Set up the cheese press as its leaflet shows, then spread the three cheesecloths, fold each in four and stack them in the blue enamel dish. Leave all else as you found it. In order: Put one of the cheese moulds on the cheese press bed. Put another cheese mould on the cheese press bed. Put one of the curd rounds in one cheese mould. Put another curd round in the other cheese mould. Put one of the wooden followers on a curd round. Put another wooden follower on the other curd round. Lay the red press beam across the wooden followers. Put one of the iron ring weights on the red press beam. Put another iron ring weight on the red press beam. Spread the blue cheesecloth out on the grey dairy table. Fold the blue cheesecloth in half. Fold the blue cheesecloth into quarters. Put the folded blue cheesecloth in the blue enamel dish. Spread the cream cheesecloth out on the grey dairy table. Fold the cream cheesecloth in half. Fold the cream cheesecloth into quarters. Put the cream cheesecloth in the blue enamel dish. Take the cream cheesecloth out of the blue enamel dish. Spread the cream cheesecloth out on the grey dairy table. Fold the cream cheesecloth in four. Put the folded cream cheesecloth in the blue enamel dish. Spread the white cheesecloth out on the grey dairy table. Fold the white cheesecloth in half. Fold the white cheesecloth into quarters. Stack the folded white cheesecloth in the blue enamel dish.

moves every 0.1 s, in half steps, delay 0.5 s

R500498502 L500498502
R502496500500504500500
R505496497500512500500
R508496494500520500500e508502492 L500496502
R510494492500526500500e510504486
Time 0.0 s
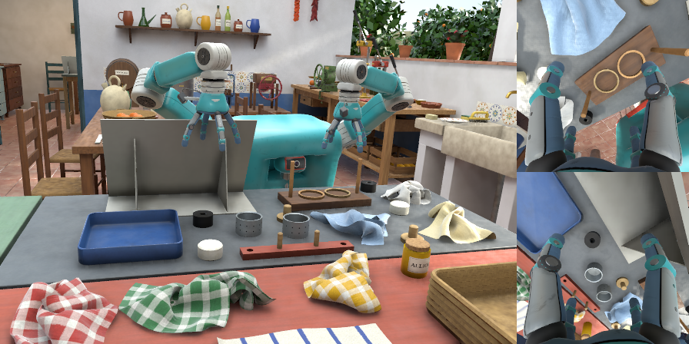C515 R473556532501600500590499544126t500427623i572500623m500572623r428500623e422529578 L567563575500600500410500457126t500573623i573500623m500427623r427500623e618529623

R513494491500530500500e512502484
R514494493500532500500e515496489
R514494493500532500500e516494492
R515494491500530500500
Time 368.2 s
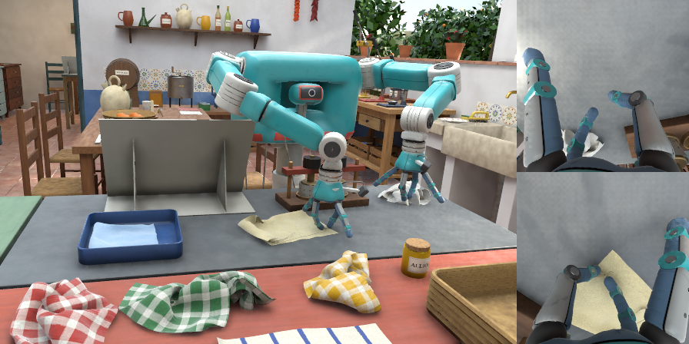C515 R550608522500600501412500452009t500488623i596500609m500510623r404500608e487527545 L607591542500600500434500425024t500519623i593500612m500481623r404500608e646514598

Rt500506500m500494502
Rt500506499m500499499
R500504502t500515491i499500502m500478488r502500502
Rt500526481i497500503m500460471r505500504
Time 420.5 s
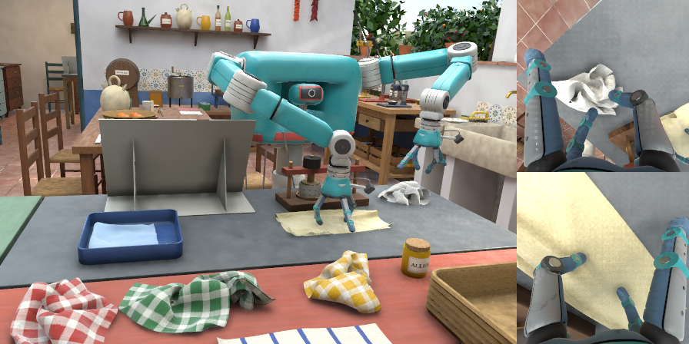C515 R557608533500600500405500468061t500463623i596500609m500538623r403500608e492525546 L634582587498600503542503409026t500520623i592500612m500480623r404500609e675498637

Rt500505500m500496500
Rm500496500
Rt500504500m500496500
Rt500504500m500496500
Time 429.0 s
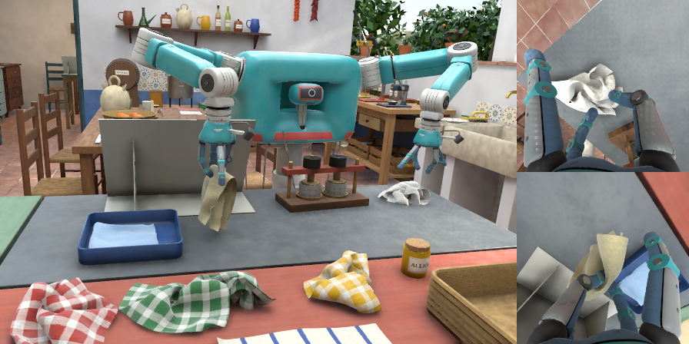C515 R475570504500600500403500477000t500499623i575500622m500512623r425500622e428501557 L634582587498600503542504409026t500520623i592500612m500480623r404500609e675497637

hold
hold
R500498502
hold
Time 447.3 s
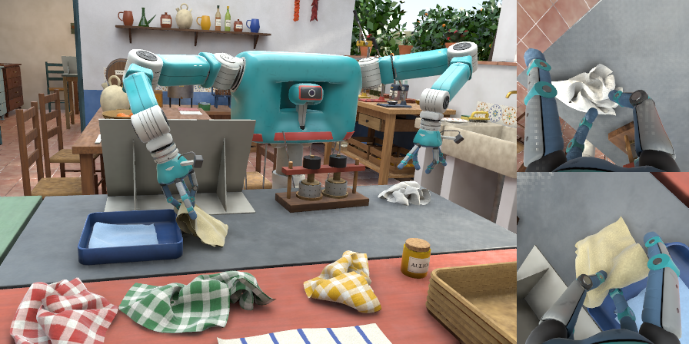C515 R461589500539591510411541479000t500499623i575500622m500512623r425500622e421515560 L634582587498600503542503409026t500520623i592500612m500480623r404500609e675497637

R460506494497498514500
R461504492497500514500
R465504491497500512500
R468504494498500510500e503498497
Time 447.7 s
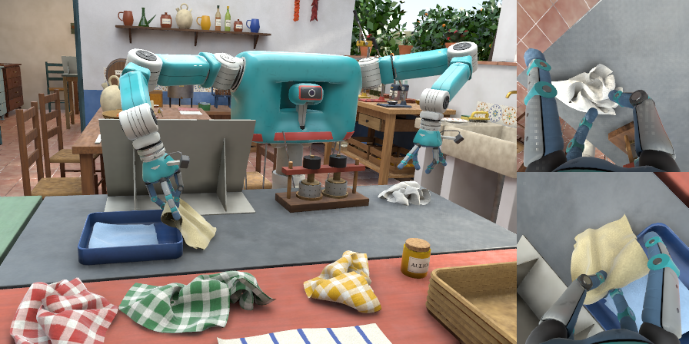C515 R452589498534594508409535479000t500499623i575500622m500512623r425500622e421515561 L634582587498600503542503409026t500520623i592500612m500480623r404500609e675498637

R474504496498500508500e505496497
R480500497
R490500500500500502500
hold
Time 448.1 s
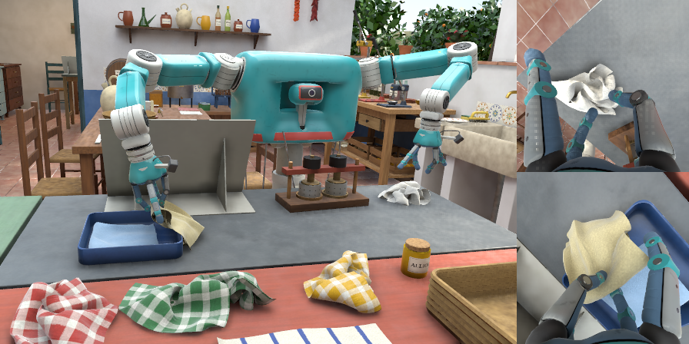C515 R443591496525597506406526478000t500499623i575500622m500512623r425500622e421515560 L634582587498600503542503409026t500520623i592500612m500480623r404500609e675498637

hold
hold
hold
hold
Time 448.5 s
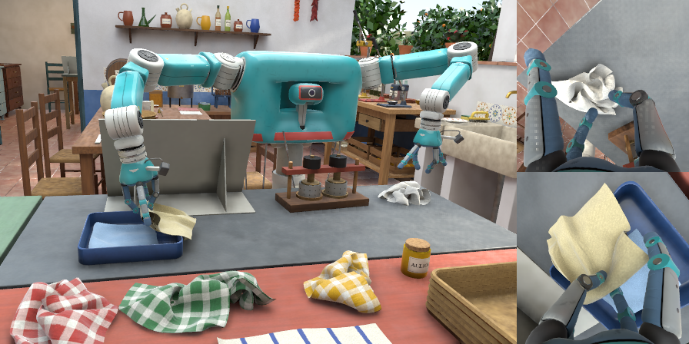C515 R438592495521598505405521478000t500499623i575500622m500512623r425500622e422515560 L634582587498600503542503409026t500520623i592500612m500480623r404500609e675497637

R492498500499500504500
R484500498498500508500
R474504496496500509500
R468506494495500511500
R465508493496500516500
R467506494496500516500
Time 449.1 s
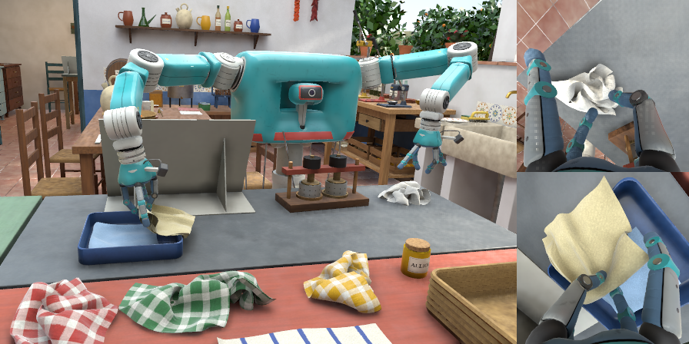C515 R438592495520598505405521478000t500499623i575500622m500512623r425500622e422515560 L634582587498600503542503409026t500520623i592500612m500480623r404500609e675497637

R468506494496500516500
R468510494496500516500
R470514495496498516500
R470514495496500516500
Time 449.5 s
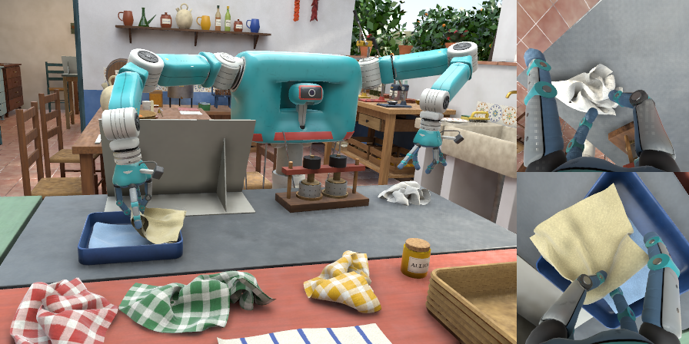C515 R432594493512599503403513477000t500499623i575500622m500511623r425500622e422515560 L634582587498600503542503409026t500520623i592500612m500480623r404500609e675497637

R470516495496500516500
R472518495497500514500
R474518496497500514500
R479516495497500512500
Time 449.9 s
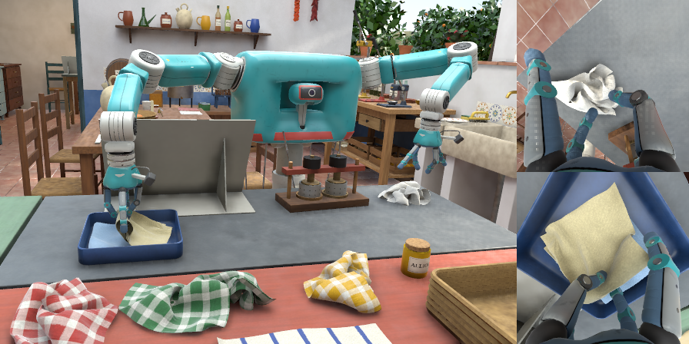C515 R424596492501600500403501477000t500499623i575500622m500511623r425500622e423516559 L634582587498600503542503409026t500520623i592500612m500480623r404500609e675497637

R484512496498500510500
R488508499498500508500
hold
hold
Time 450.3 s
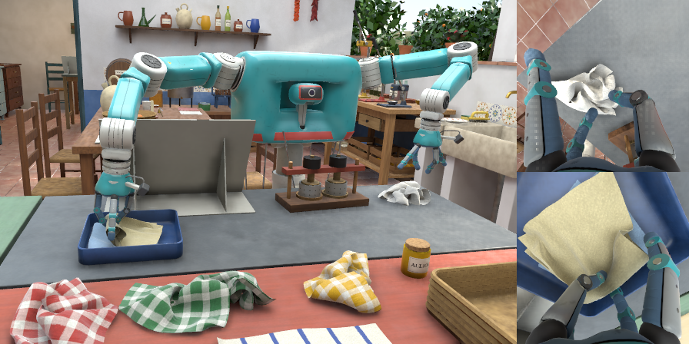C515 R418600490490599498403490477000t500499623i575500622m500511623r425500622e424519558 L634582587498600503542503409026t500520623i592500612m500480623r404500609e675497637

hold
hold
Rt500519484m500473480
Rt500493499m500506500
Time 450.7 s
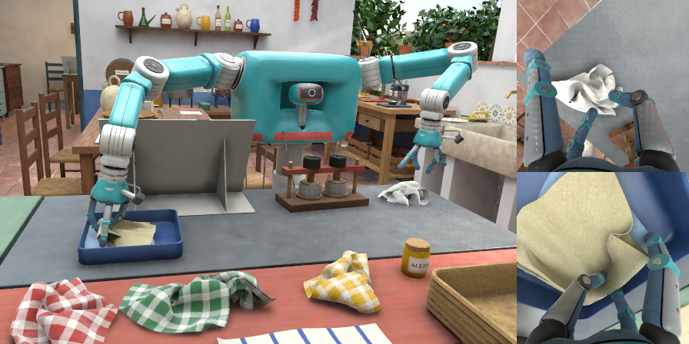C515 R415603489483599497404483477000t500499623i575500622m500511623r425500622e426520557 L634582587498600503542503409026t500520623i592500612m500480623r404500609e675497637

Rt500490500m500508500
Rt500490499m500509501
Rt500487501
Rt500489501
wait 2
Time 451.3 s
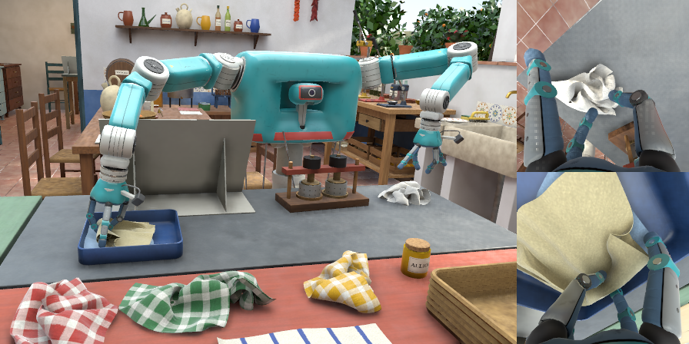C515 R415603489483599497404483477001t500497622i575500622m500512622r425500622e426520557 L634582587498600503542503409026t500520623i592500612m500480623r404500609e675497637

hold
hold
hold
R496486501
